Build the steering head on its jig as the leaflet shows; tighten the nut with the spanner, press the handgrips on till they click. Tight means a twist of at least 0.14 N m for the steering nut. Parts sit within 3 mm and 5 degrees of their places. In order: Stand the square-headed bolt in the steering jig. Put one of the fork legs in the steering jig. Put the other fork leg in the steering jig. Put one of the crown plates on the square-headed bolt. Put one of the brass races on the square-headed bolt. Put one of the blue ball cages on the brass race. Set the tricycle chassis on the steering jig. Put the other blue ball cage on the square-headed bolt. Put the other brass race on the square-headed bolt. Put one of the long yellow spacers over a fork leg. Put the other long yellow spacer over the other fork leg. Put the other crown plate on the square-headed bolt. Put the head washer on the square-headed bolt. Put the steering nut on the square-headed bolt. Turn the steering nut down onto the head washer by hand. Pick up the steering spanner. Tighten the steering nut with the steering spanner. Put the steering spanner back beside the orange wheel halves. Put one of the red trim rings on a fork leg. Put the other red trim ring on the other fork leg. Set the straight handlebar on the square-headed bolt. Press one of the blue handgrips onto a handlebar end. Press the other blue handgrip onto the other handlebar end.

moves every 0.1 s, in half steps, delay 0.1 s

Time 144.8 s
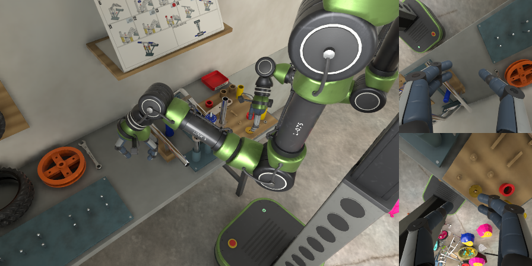C550 R563718447497600500510500599045t500469646i512531647m488531647e642651422 L459681378500600500400500493049t500534646i512468647m488468646e554652350

R500530532
hold
hold
hold
hold
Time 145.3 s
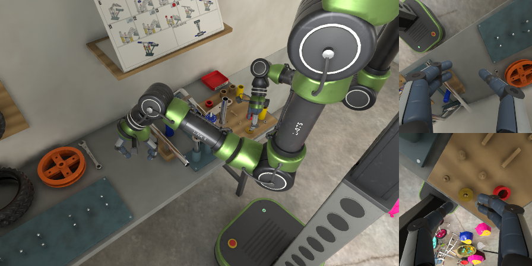C550 R563723453500600500510500599045t500469646i512531647m488531647e636651425 L459681378500600500400500493049t500534646i512468647m488468646e554652350

R500498500
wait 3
R500498500
hold
hold
R502520498t500501500i500499500m500499500
R502542496
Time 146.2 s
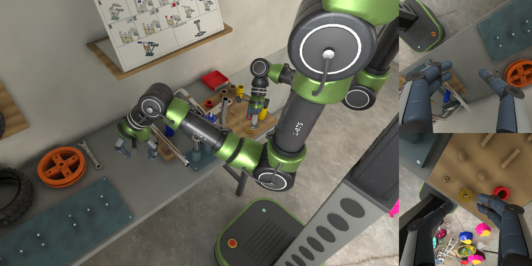C550 R563723453500600500510500599045t500469646i512531647m488531647e636651425 L459681378500600500400500493049t500534646i512468647m488468646e554652350

R502554496502500500500
R502552496t500504500i500495500m500496500
R502544498t500505500i500494500m500495500
R504538498t500505500m500495500
R504526498t500505500i500494500m500495500
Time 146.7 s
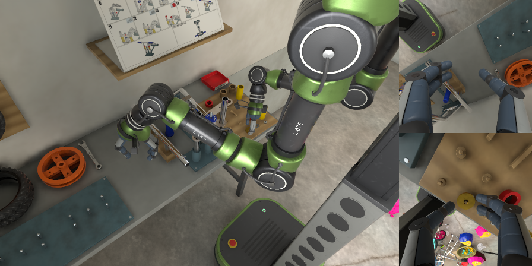C550 R563732452500600500510500599038t500472646i512527647m488527647e634652426 L459681378500600500400500493049t500534646i512468647m488468646e554652350

Rt500505500i500494500m500495500
Rt500501500i500499500m500495500
Rt500503499i500498499m500498499
Rt500506498i500495498m500496499
R502498498t500510497i500492498m500494498
R502488498t500509497
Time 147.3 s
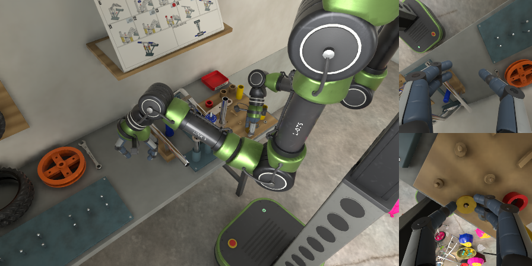C550 R563735452500600501510499599030t500476645i512523647m488523647e634652426 L459681378500600500400500493049t500534646i512468647m488468646e554652350

R502474500m500493498
R500466500i500492498
R502466500
R502476498
hold
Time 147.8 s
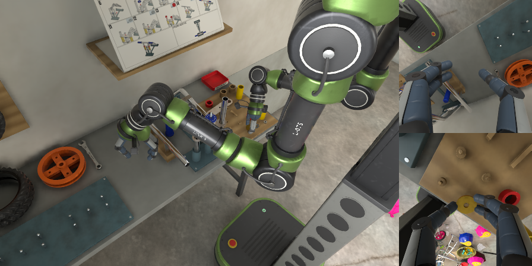C550 R563731452500600501510499599029t500477645i512523647m488523647e635652425 L459681378500600500400500493049t500534646i512468647m488468646e554652350

hold
hold
hold
R505480490500498502500
R505458476500498504500
R501430454500498506500
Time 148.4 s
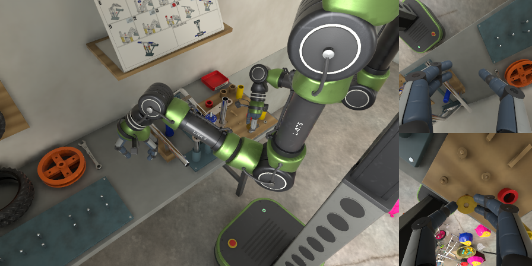C550 R563728452500600500510500600029t500477645i512523647m488523647e636651425 L459681378500600500400500493049t500534646i512468647m488468646e554652350

R492410437500498508500
R478400425502498508500
R467398420502498508500
R455400419
R447404419500498506500
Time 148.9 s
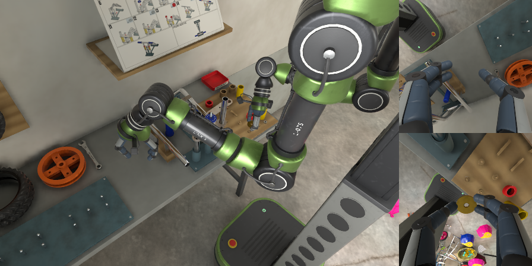C550 R559710438495600502508499600029t500477645i512523647m488523647e643651422 L460681378500600500400500493049t500534646i512468647m488468646e554652350

R438406420
R434408422500498504500
R428410426500498504500
R424412430
R416414435500496502500
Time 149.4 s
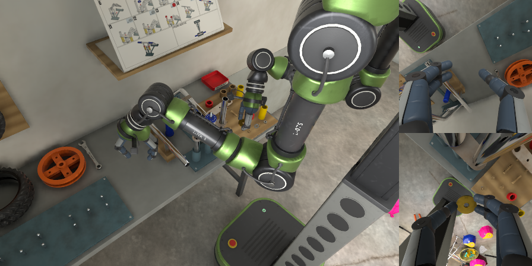C550 R545691423492600503507498600029t500477645i512523647m488523647e637651426 L459681378500600500400500493049t500534646i512468647m488468646e554652350

R407416445500494500500
R398424466498492496500
R392434490498488494500
R402456526497484490500
R421480554497484488500
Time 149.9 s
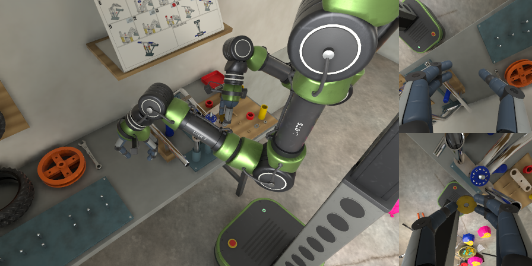C550 R525676415494600502502498600029t500477645i512523647m488523647e613650428 L459681378500600500400500493049t500534646i512468647m488468646e554652350

R449504555497486490500
R474518543
R491518522
R499510510500498500500
hold
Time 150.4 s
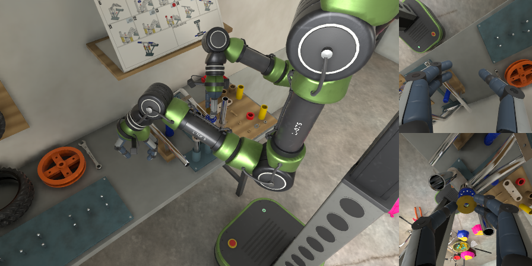C550 R516677424500600500494500600029t500477645i512523647m488523647e598645431 L459681378500600500400500493049t500534646i512468647m488468646e554652350

R502500500
hold
hold
hold
hold
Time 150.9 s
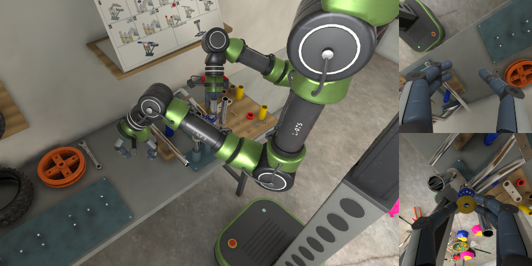C550 R516678424499600500494500600029t500477645i512523647m488523647e598645431 L459681378500600500400500493049t500534646i512468647m488468646e554652350

R506498500
hold
R506498500
hold
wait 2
R504508498
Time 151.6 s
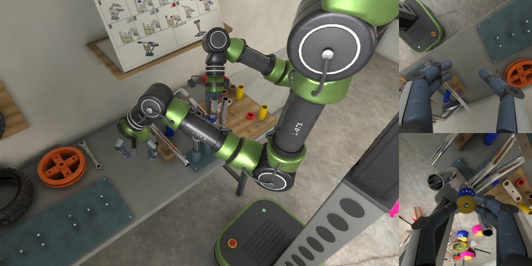C550 R516678424499600500494500600029t500477645i512523647m488523647e598645431 L459681378500600500400500493049t500534646i512468647m488468646e554652350

R504516498
R504526498
R504530500
R504532500500500500500
R504532500t500505499i500494498m500494498
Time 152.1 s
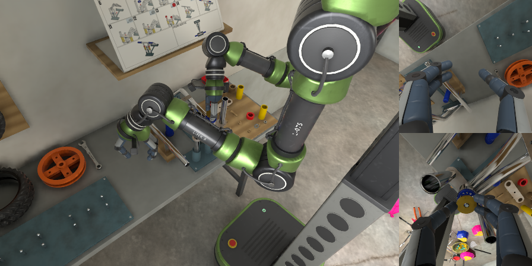C550 R517682424500600500494500600029t500477645i512523647m488523647e599645431 L459681378500600500400500493049t500534646i512468647m488468646e554652350

R504524500t500502500i500498500m500498500
Rt500499500i500501500m500501500
Rt500498500i500502500m500502500
Rt500497500i500504500m500504500
Rt500496500i500505500m500505500
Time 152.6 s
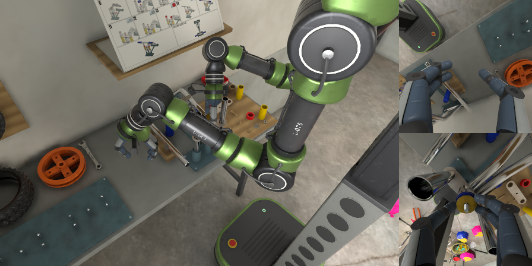C550 R517685424500600500494500600033t500475645i512524647m488525647e600646431 L459681378500600500400500493049t500534646i512468647m488468646e554652350

Rt500496500i500506500m500505500
Rt500497500i500505500m500503500
Rt500498500i500502500m500501500
hold
Ri500499500
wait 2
R502476500500502500500
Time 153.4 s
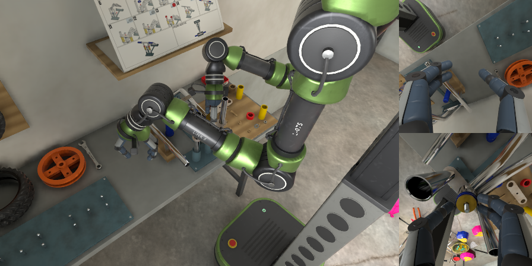C550 R517686424500600500494500600043t500470645i512530647m488530647e600646431 L459681378500600500400500493049t500534646i512468647m488468646e554652350

R504452496500506500500i500499500m500499500
R507428476502514504500t500504499i500497499m500497499
R518420457502522506500t500500501i500499500m500499500
R545434448502532506500t500503500i500497500m500497500
R573458458502540506500t500499500i500500501m500500501
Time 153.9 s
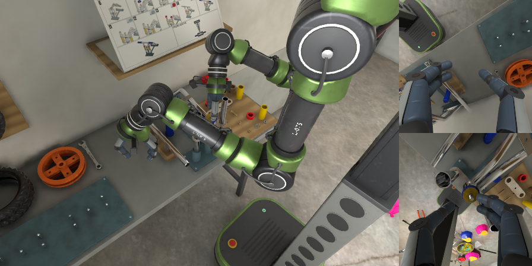C550 R518675420498600501503499600040t500471645i512528646m488528646e601646430 L459681378500600500400500493049t500534646i512468647m488468646e554652350

R597488486500542502500
R613512517498542500500t500499500i500501500m500501500
R618530545496538498500
R615540563496534496500
R608548572498532496500
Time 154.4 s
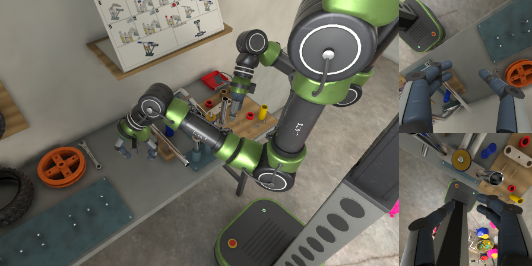C550 R538675421497600501530500595040t500471645i512528647m488528647e621651428 L459681378500600500400500493049t500534646i512468647m488468646e554652350

R602552578498530494500
R595556584500528494500
R591558585500528496500
R585560589500526496500
R581562593500526496500
